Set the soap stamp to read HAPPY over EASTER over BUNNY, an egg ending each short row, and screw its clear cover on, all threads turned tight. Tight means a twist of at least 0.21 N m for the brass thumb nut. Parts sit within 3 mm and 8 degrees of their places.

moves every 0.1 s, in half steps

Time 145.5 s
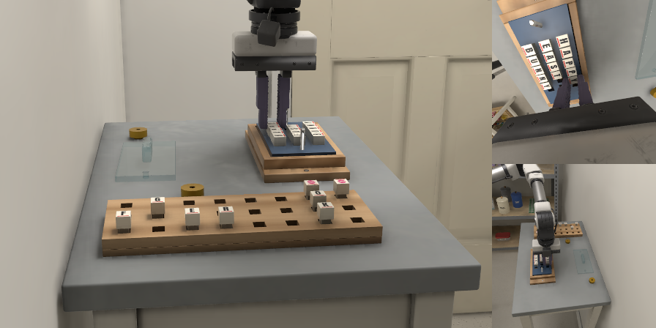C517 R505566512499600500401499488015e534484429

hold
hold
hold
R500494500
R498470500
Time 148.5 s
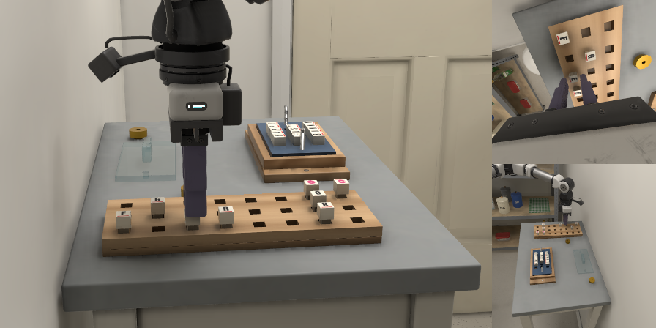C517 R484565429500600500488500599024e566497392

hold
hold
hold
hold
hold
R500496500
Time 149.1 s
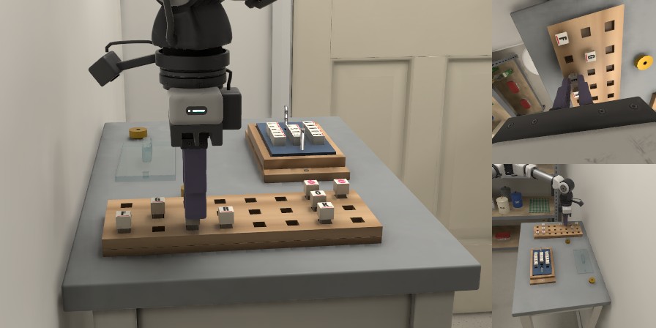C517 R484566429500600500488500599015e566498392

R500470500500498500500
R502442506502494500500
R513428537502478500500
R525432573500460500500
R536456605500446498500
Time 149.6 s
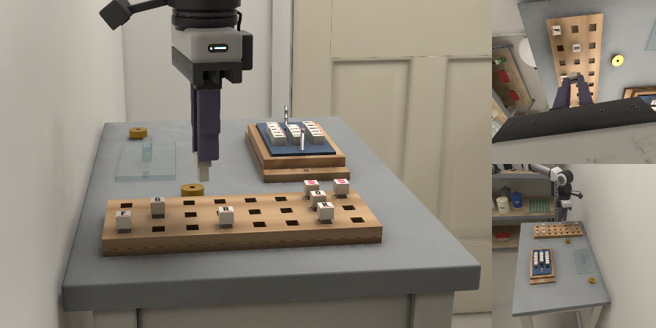C517 R487552439499600500468500595015e566490393

R541482622500438498500
R541498628502430500500
R541500628502426500500
R541500626502426500500
R541500624502426500500
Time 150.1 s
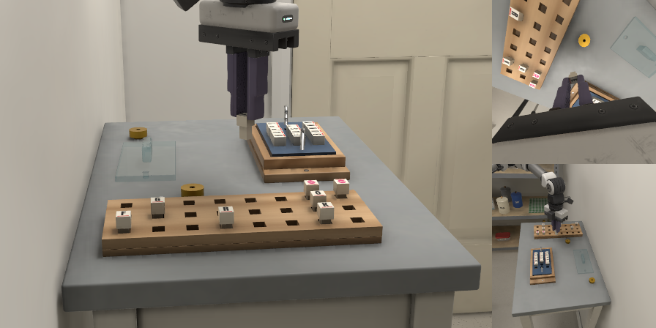C517 R498551471500600499419500559015e557483401

R543500624502424500500
R543500626502424498500e444494558
R543500628502430498500e439502566
R541502626502436500500e441496574
R538506612500448500500
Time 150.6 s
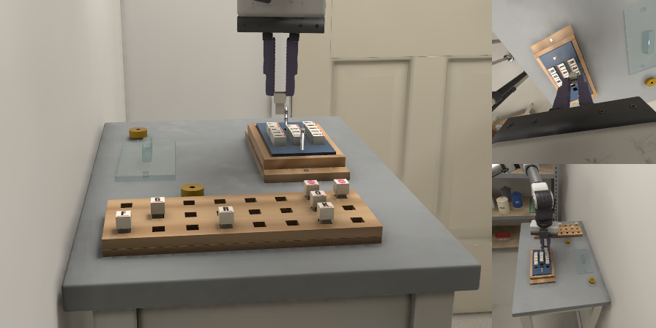C517 R509552503500600500400500502015e543479417

R533514591500460500500
R518526553502476500500
R505534520502490500500
R500524502
R500510500
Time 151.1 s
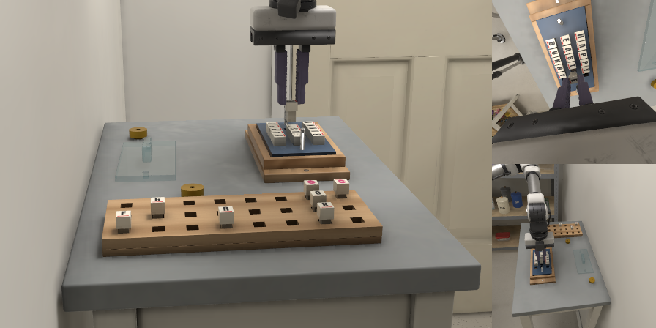C517 R512557512500600500401500488015e536480427

hold
hold
R500512496
R500522496
R500526498
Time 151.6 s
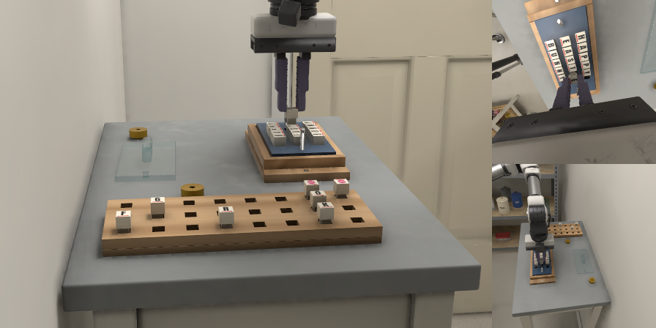C517 R512560512500600500401500488015e536481427

R498520500
R500518500
R500516500
R500510500
R500504500
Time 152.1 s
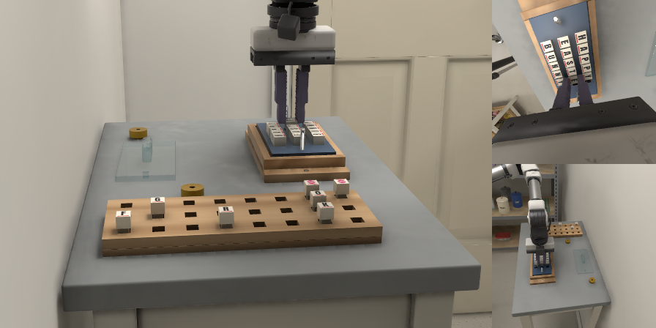C517 R512564512500600500401500488015e535483427

hold
hold
R500500500500500500510
R500500500500500500509
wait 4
R500486494500494500500
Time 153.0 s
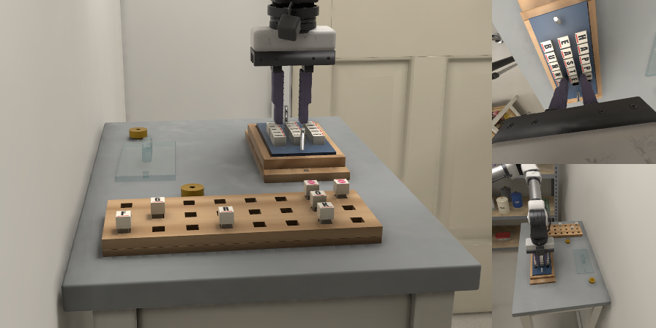C517 R512564512500600500401500488024e535483427

R503462484500486500500
R506454460500470500500
R513468426500450500500e547498430
R516486403500436500500e559510414
R516496401500430498500
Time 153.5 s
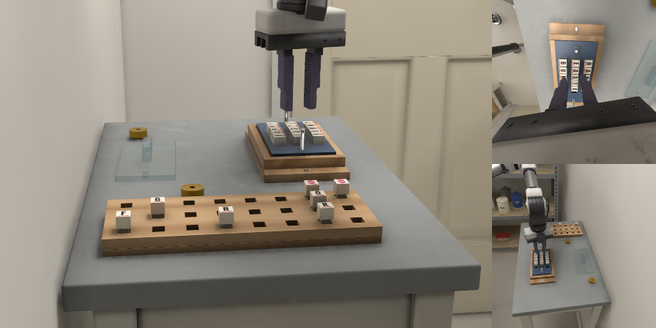C517 R514557501500600500407500463024e544481415

R515498409500430498500
R515500415500428500500
R515500415500428500500e566514436
R515500413500430500500e568522439
R515502411500430498500e574510445
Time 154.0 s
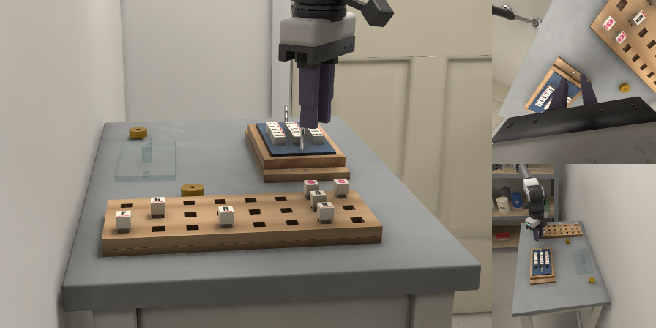C517 R518556476500600501453500412024e562481398

R516500407500430500500
R515504409500434500500
R515514413500440500500
R511524430498454498500
R506532458498470498500
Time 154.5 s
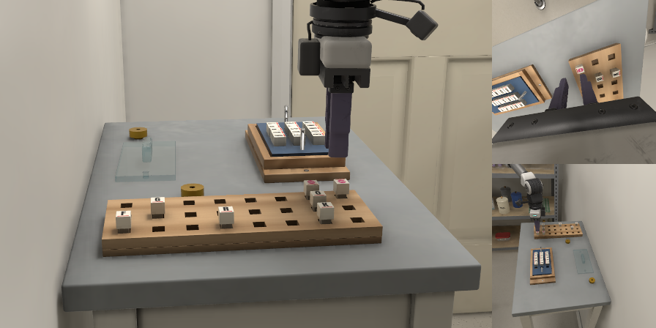C517 R522559454500600500506500400024e581480388

R503528484500484500500
hold
hold
hold
R500512500
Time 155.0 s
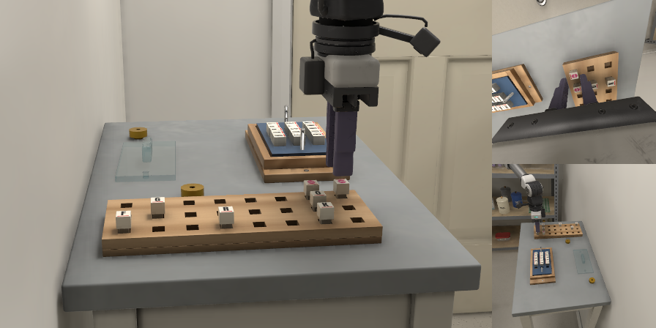C517 R522563452500600500513500401024e582481388

R500524498
R500526498
R500520500500500500476
hold
hold
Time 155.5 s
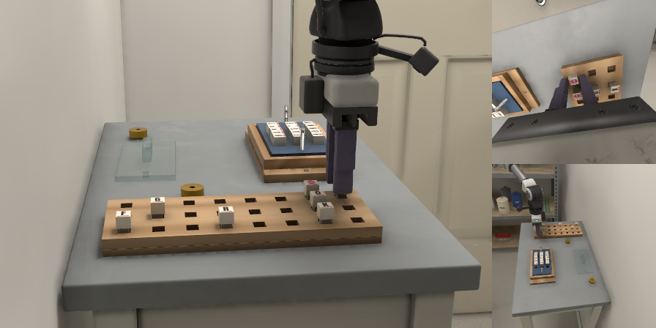C517 R523568452500600500513500401024e581483387

hold
R500500500
hold
R500496500
R500470500500502500500
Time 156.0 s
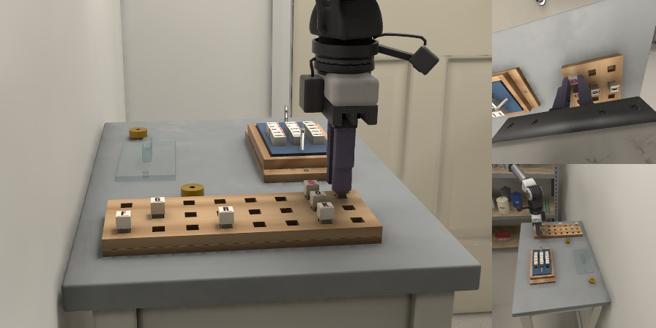C517 R523567452500600500513500401015e581483387

R500440508500508500500
R496426540500532500500
R495432578498556500500
R492456604498572500500
R492482610500576500500
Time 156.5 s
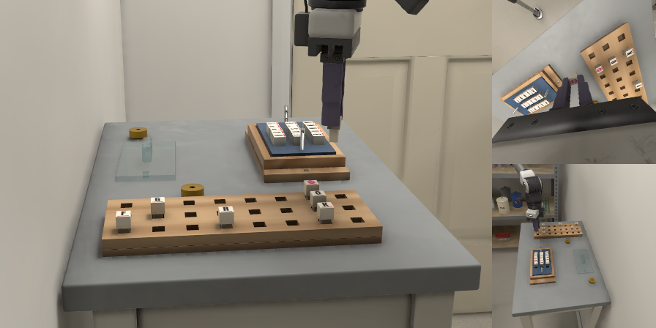C517 R521552468500600499472499404015e573477393

R494498608502576500500
R494502604502576500500
R494500602500578500500
R492500604500578500500
R492500608500576500500
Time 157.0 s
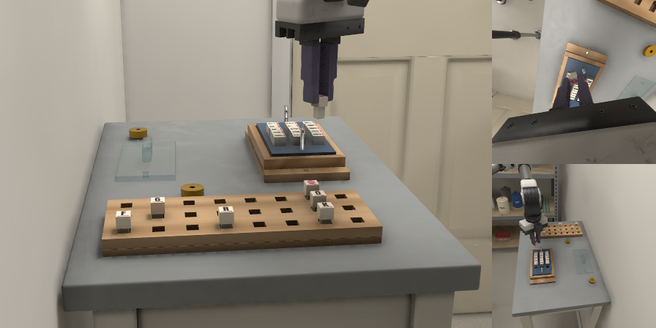C517 R520552495500600500417500444015e551481408

R494502612500574500500
R494506610500568500500e427524585
R494514600500556500500e437528584
R496526562502534500500
R499534526502516502500
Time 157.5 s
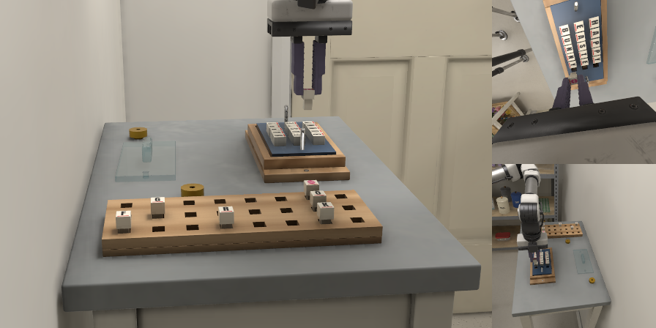C517 R518555517501600500401500486015e533486428

R500526502
hold
hold
hold
R500512498
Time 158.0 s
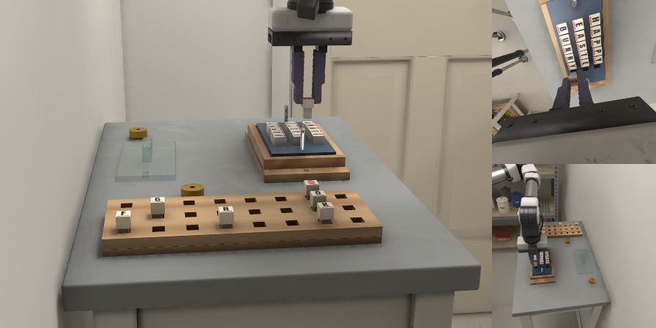C517 R518558517500600500401500488015e533488428

R500524498
R500528498
R500522500
R500522500
R500524500
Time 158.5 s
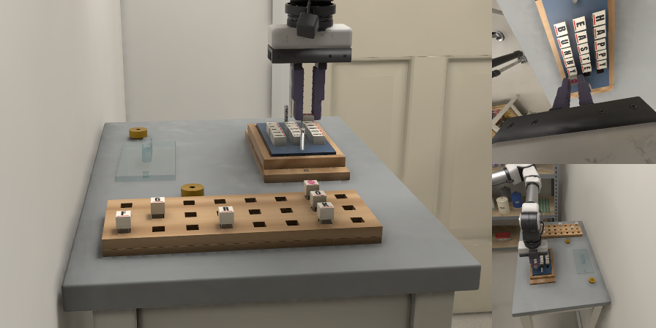C517 R518565517500600500401500488015e532491428

R500518500
hold
hold
R500502500500500500510
R500502500500500500509
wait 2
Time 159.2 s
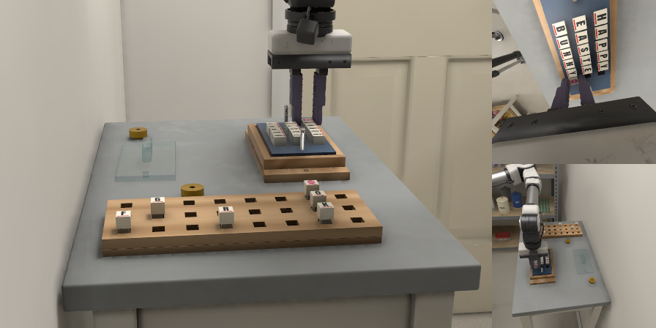C517 R518566517500600500401500488024e532492428

hold
hold
R500482500
R500454500
R499444472500514500500
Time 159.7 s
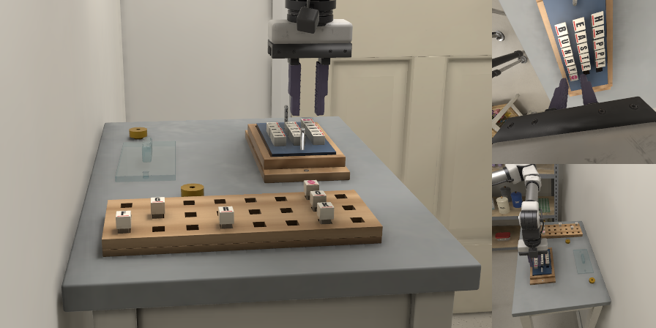C517 R518560517499600500401500489024e533490428

R497464426500538500500
R494488390498560500500
R494500384498570500500
R496500394500574500500
R496500400500576500500
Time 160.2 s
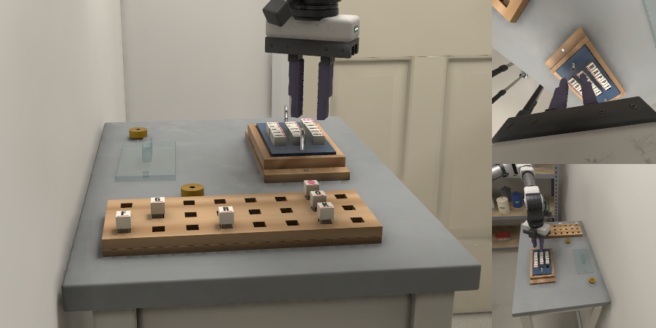C517 R517558491500600501409500542024e547490408

R496500402498576500500
R496502404498576500500
R496500404498576500500
R496500400498576500500
R496504398498572500500
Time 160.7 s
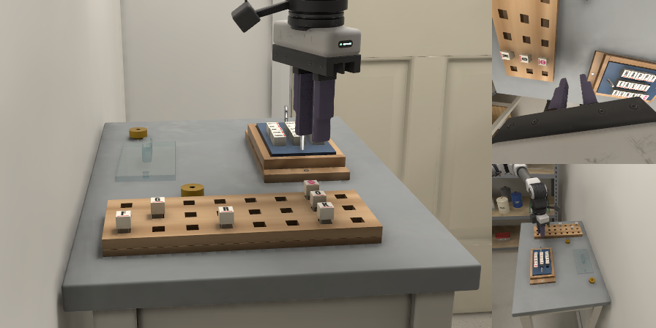C517 R516558466500600500455500589024e565494392

R496510398498566500500e574526457
R497520418500552500500
R500530452500534500500
R499528480498518500500
R498516496
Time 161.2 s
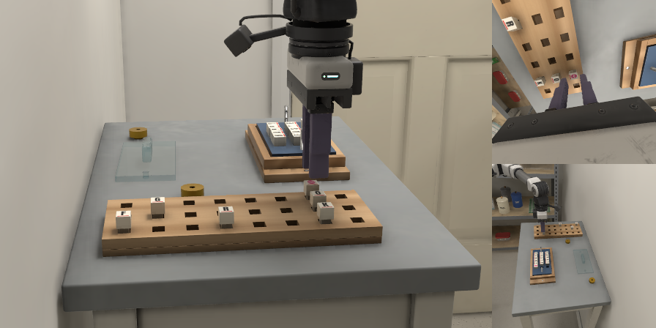C517 R516563451500600500487500599024e578500385

hold
hold
hold
R502510500
R502518500
R502520500
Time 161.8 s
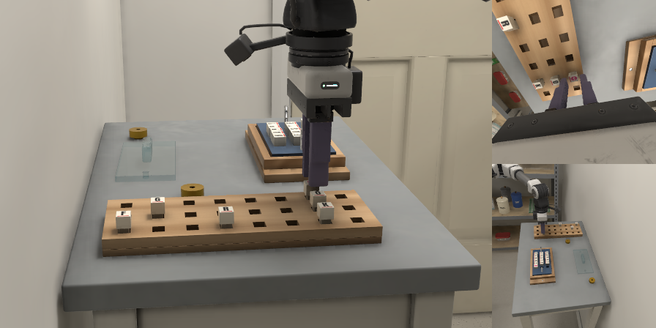C517 R516566451500600500487500599024e577501385

R500516500500502500476
hold
hold
hold
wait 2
R500496500
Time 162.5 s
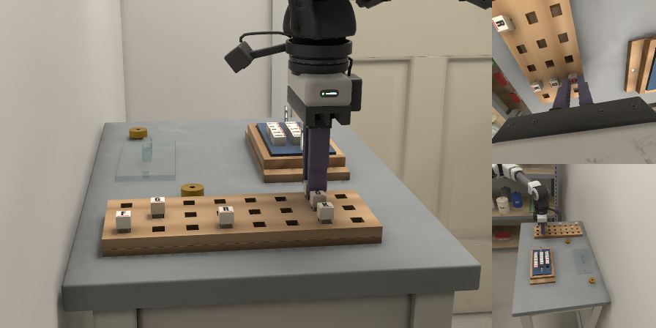C517 R516567451500600500488500599015e577502385

R500470500500496500500
R500440508500490500500
R495422538500468500500
R487426576502446500500
R482452599500430500500
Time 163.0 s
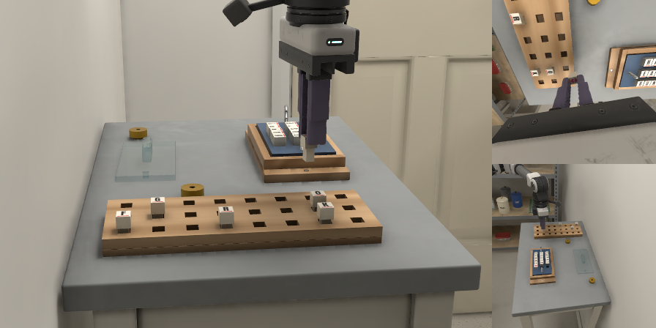C517 R515553459500600500467500594015e572494389

R482480609500424500500
R484498607502422500500
R482500605502422500500
R482500603502422500500
R484500603502422500500
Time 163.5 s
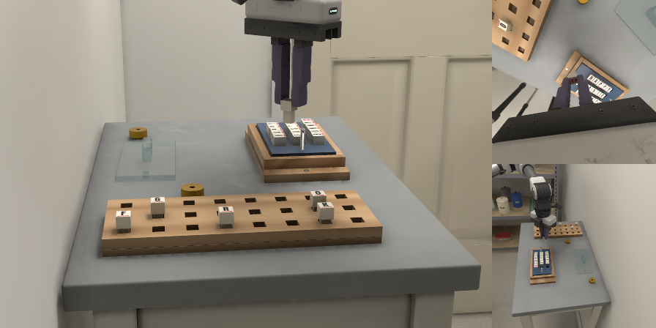C517 R510551486500600499415501553015e551487405

R482500609502422500500
R482502611500424500500
R482510607500432500500
R484522593502444500500
R490532558502466500500
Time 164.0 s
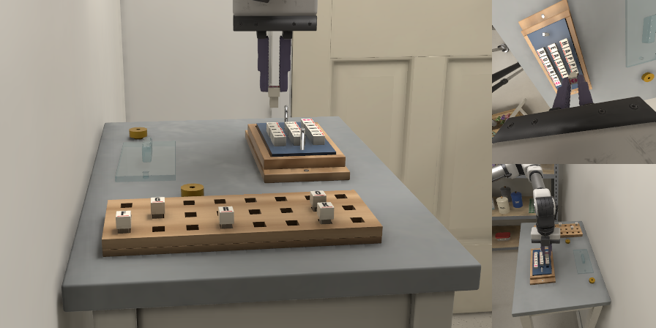C517 R506553512501600500400501495015e535484427

R497538524500486502500
R500526502500496502500
hold
hold
R500500500
R500502500
